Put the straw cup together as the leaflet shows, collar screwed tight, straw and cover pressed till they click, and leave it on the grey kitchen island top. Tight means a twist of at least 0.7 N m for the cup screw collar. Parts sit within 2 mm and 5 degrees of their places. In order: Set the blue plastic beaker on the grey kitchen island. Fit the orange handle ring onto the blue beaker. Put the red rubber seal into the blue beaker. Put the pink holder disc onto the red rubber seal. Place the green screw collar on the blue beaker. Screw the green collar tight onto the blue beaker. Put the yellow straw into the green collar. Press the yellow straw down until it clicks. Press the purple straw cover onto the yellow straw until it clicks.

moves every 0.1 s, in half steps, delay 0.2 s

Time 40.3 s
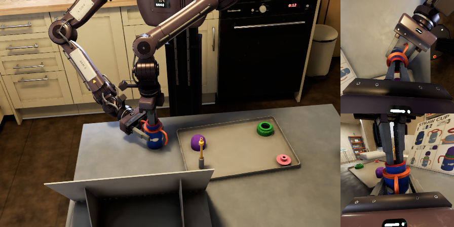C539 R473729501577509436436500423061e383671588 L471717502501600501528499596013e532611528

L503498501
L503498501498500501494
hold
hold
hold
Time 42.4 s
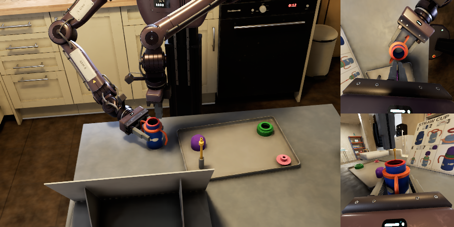C539 R473729500577509436436500423061e383671588 L481709500500600500511500599003e545606528

L599518478500450500500e570516501
L597518479500450500500e570518505
L598520480500450500500e568522508
L598520480500450500500e563520510
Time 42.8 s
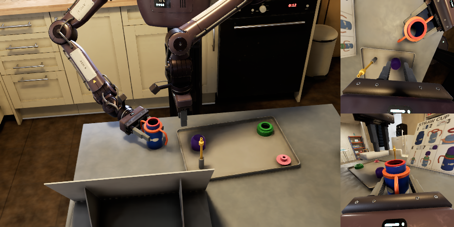C539 R473729500577509436436500423061e383671588 L502712495500600500473500596042e562609529

L597520479500450500500
L597518479500450500500e561534516
L597518479500450500500e560536518
L597518479500450500500e549528518
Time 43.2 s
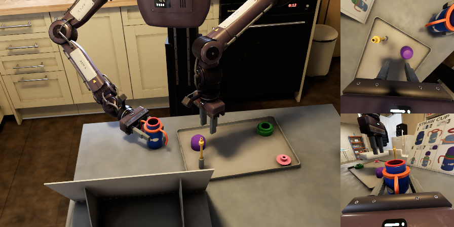C539 R473729500577509436436500423061e383671588 L524717489500600500438500579042e578614532

L597518479500450500500e537520517
L597518479499450498500
L595518479499450498500
L595518479500450500500
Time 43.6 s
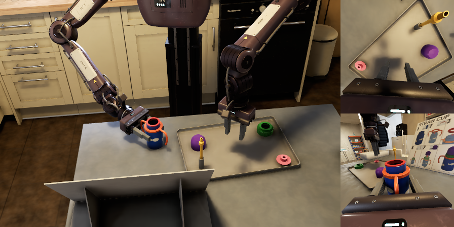C539 R473729500577509436436500423061e383670588 L546721484500600500413500549042e589619537

L595518479500450500500
L592520481500452500500
L583520480498456501500e506516504
L567518485497464499500e497512499
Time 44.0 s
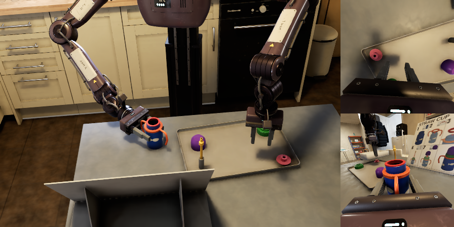C539 R473729500577509436436500423061e383670588 L567726479500600501401500513042e595624541

L550516490499472498500
L528512495499484498500
L513508499500492500500
L505504502
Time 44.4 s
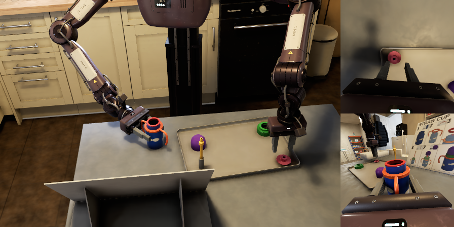C539 R473729500577509436436500423061e383671588 L581730476500600500401500488042e595626541

hold
hold
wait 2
L496496502
L494496502
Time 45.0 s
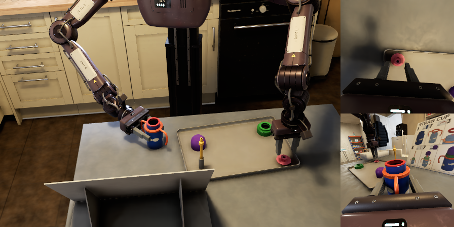C539 R473729500577509436436500423061e383671588 L582731476500600500401500486042e595627541

hold
hold
hold
L499508503
L497520503
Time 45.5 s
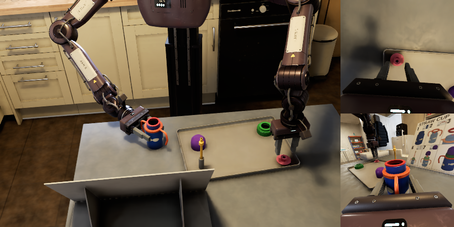C539 R473729500577509436436500423061e383671588 L581731475500600500401500486042e595627541

L497528503
L497530503500500500484
L497522503
L499512503
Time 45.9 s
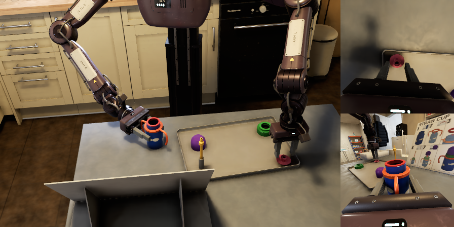C539 R473729500577509436436500423061e383671588 L581736475500600500401500485042e593630540

L499504503497500499500
hold
hold
L501498502500500500474
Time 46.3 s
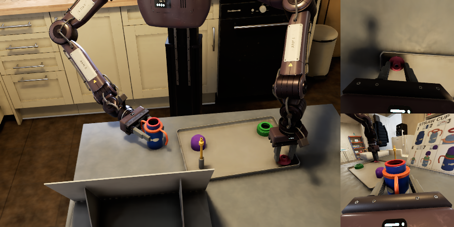C539 R473729500577509436436500423061e383671588 L581739476500600500401500486026e593631540

hold
hold
hold
hold
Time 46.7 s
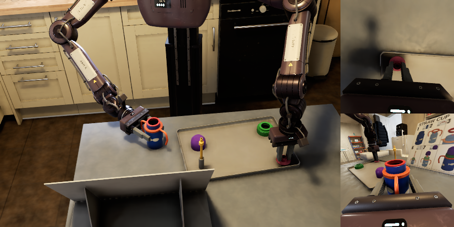C539 R473729500577509436436500423061e383671588 L581739475500600500401500486021e593631539

hold
L499488503
L497476503
L489462505500502500500
L475454508500506500500e505488502
L458450513500510500500
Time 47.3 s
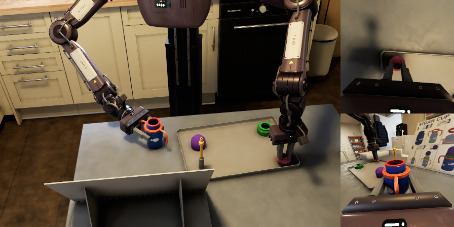C539 R473729500577509436436500423061e383671588 L580735476500600500401500486021e594629540

L442452518500514500500
L422460520500518500500
L408468523500522500500
L402474526502524499500e474484480
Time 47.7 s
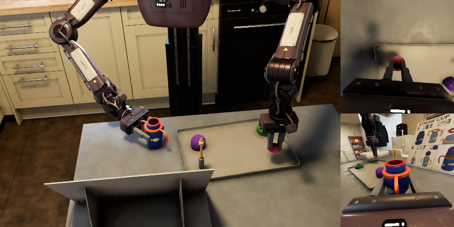C539 R473729500577509436436500423061e383670588 L568725479500600499400500497021e596625541

L402474526500522500500e464476476
L403476528500522500500e459480474
L402476526500524500500
L402476526500524500500
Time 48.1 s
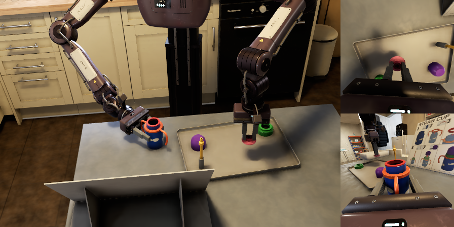C539 R473729500577509436436500423061e383671588 L547720484500600500401500514021e590621537

L403476528500524500500
L401476527501524502500e441486473
L402476526501524502500
L402476526500524500500
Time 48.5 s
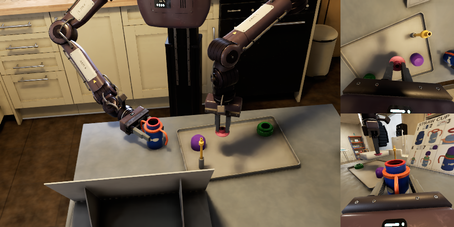C539 R473729500577509436436500423061e383671588 L525715489500600500405500532021e579618532

L402476526500522500500
L404476525500522500500
L405476527500524500500e420482486
L403476528500524500500e414476491
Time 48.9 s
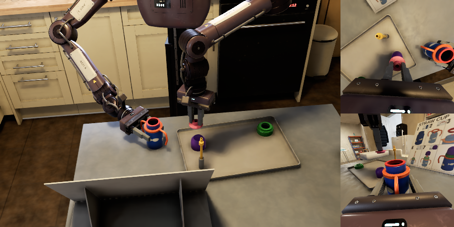C539 R473729500577509436436500423061e383671588 L503710494500600500413500548021e565616527

L404476525500524500500e413482495
L411482525501522502500e418488500
L421490523501520502500e422482507
L440502517498516501500e434488508
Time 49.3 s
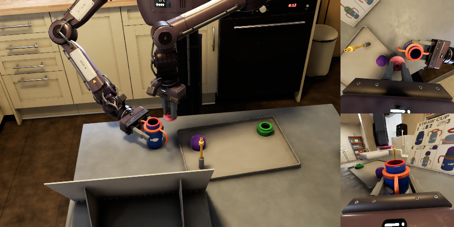C539 R473729500577509436436500423061e383670588 L482705500500600500423500563021e547612526

L458512513498510501500
L477520507501506502500
L493524503
L499520503
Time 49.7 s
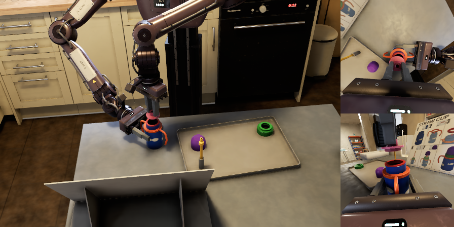C539 R473729501577509436436500423061e383671588 L471708502500600500429500570021e536611527

L501512502498500501500
hold
hold
hold
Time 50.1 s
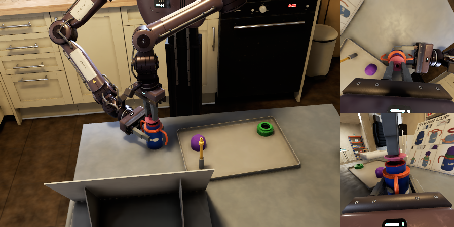C539 R473729500577509436436500423061e383671588 L470711502500600500429500570021e536613527

hold
hold
hold
L507500501
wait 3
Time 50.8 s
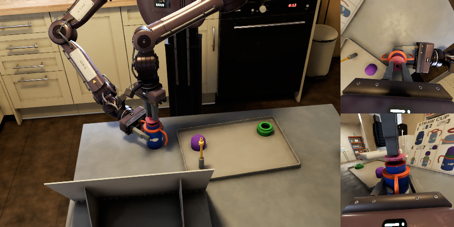C539 R473729500577509436436500423061e383671588 L471711502500600500429500570021e536613527

L503504503
L504508505500502500500
L503508503500514500500
L503506503500532500500
L503504501500554500500
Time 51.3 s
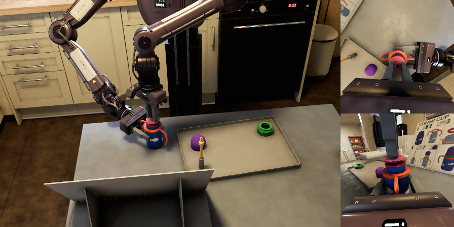C539 R473729500577509436436500423061e383671588 L471713503500600500430500572021e536614527

L503504501500572500500e483482507
L503502501500582500500
L503500501500584500500
L503500503500582500500
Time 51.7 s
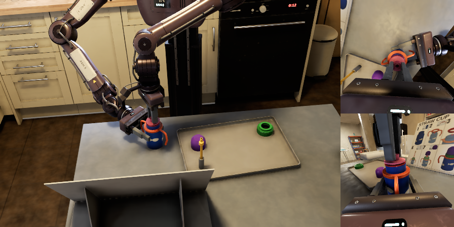C539 R473729500577509436436500423061e383671588 L471714502500600500469500595021e534610528

L503500503498576501500e482480510
L503500501498546501500
L503500501500516500500
hold
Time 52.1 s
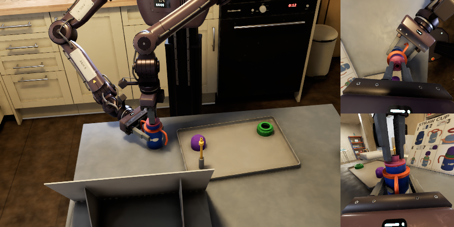C539 R473729500577509436436500423061e383671588 L471714502500600500526500597021e532606530

hold
L503498503500500500514
hold
hold
hold
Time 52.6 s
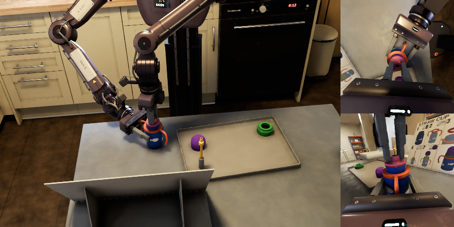C539 R473729500577509436436500423061e383671588 L471714502500600500529500596021e531606530

hold
hold
L503498501
L503488501
L503476503
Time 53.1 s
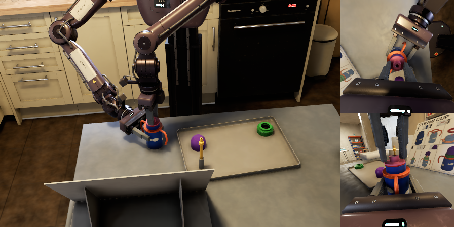C539 R473729500577509436436500423061e383671588 L471714502500600500529500596035e531606530

L508462503500498500500
L515454505500496500500
L533456506498490501500
L553466508500484500540
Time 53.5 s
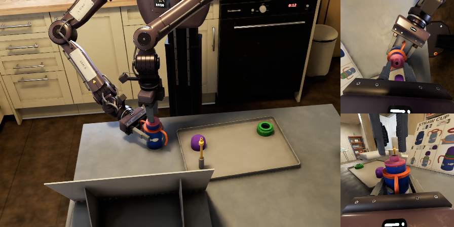C539 R473729500577509436436500423061e383671588 L472708502500600500528500596035e534602531

L571488509500478500540
L587508511500472500540e573498498
L597520514500470500540e580504499
L601524514500468500540e583510502
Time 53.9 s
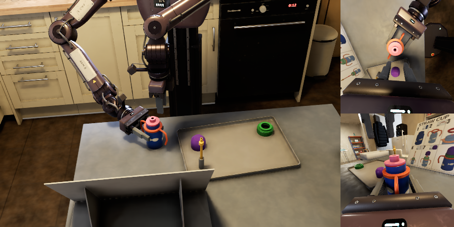C539 R473729501577509436436500423061e383671588 L485703504500600499515501599035e549599531

L601528514502468499535e588524504
L601528514502468499500e593536509
L601526514500468500500e594534517
L601526514500468500500e593538524
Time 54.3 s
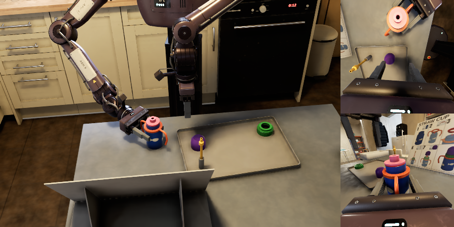C539 R473729500577509436436500423061e383671588 L506709506500600500490500600078e569603532

L601526514500470500500e589542530
L601526514500468500500e588548539
L601526514500468500500e580540547
L600528512500468500500e571542550
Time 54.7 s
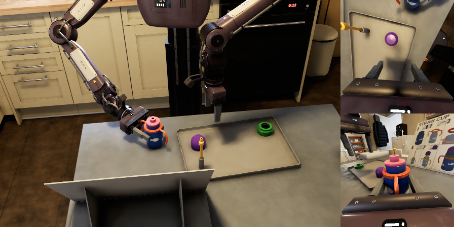C539 R473729500577509436436500423061e383670588 L529715509500600500466500594078e591612540

L599526513499468498500e566542555
L599526515499468498500e562536561
L595528514500470500500e551536559
L590528512500472500500e540530555
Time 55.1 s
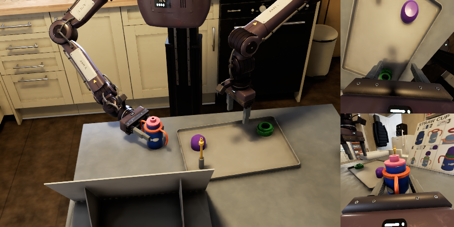C539 R473729500577509436436500423061e383670588 L551721512500600500444500583078e607621553

L574524510500476500500
L552520506500482500500
L530516505499490498500
L515512505499494498500
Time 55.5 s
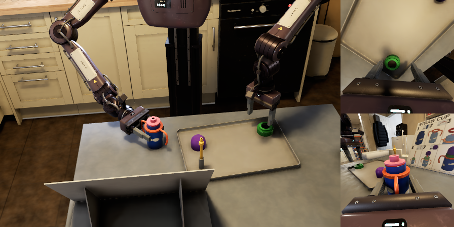C539 R474729500577509436436500423061e383671588 L571728514499600500428499569078e614626564

L506506504
Le501508497
hold
L499498503
